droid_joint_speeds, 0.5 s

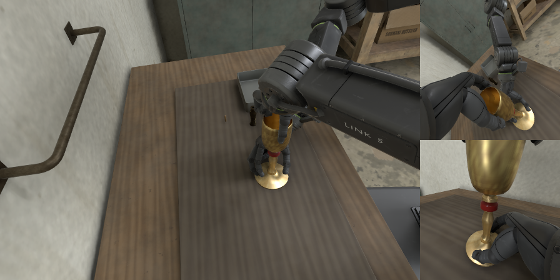R joints 68 28 -98 90 -153 26 -81, 549 47 767, -3 59 -80, 98 18 10, 48, tips 22 10 105, 20 67 105, 8 75 104, -8 35 49, -18 34 45. L joints 98 32 -101 83 122 -55 -45, 549 50 929, 0 2 -100, -8 100 2, 61, tips 12 -2 104, 20 -76 105, 4 -76 105, -8 -34 50, -18 -35 45. Torso joints 643. Camera 625 434 1316, 11 -66 -74, -99 -5 -10

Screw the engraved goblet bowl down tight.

[-0.01, -0.01, 0.00, -0.02, -0.01, -0.01, 0.00, 0.61, 0.002, 0.022, -0.004, -0.002, -0.010, -0.002, 0.000, -0.009, -0.002, 0.000, 0.002, 0.000, 0.001, 0.002, -0.003, 0.55, -0.17, -0.65, 0.60, -1.56, 0.23, 3.30, 0.24, 0.003, -0.001, 0.000, 0.000, 0.000, 0.000, 0.000, 0.000, 0.000, 0.000, 0.000, 0.009, 0.002, 0.002, 0.005, 0.005]
